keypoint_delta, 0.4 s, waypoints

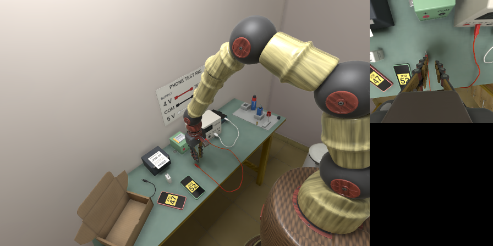R -34 769 658, 0 100 3, 81 -2 59, 20. Base. Camera 844, -9 63 77, 99 14 0

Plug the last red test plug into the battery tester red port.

R492531487499500496499501497 B500500500
